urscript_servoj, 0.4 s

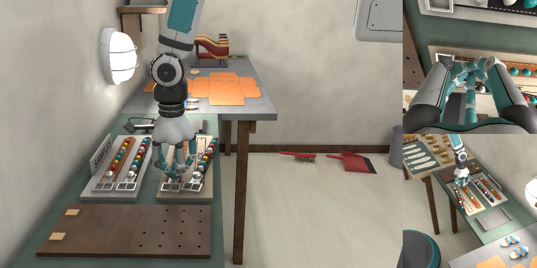R joints -22 66 98 0 17 135, 518 182 26, 0 0 -100, -40 -92 0, 9, tips 0 -11 143, 12 -7 144, 11 8 144, -5 11 144, -12 -2 144. Torso joints 867. Base. Camera 134 798 437, 41 -82 -40, -90 -44 -1
servoj([-0.3763, 1.1444, 1.7058, 0.0037, 0.2897, 2.3530])
rq_move(241)
set_thumb([0.000, -0.011, 0.143])
set_index([0.012, -0.007, 0.144])
set_middle([0.011, 0.008, 0.144])
set_ring([-0.005, 0.011, 0.144])
set_little([-0.012, -0.002, 0.144])
set_torso([0.867])
set_base([0.000, 0.000, 0.0000])

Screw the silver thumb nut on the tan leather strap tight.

servoj([-0.3758, 1.1491, 1.7023, 0.0114, 0.2896, 2.3472])
rq_move(194)
set_thumb([0.000, -0.025, 0.147])
set_index([0.027, -0.007, 0.147])
set_middle([0.015, 0.022, 0.147])
set_ring([-0.016, 0.022, 0.147])
set_little([-0.027, -0.009, 0.146])
set_base([0.000, 0.000, 0.0001])
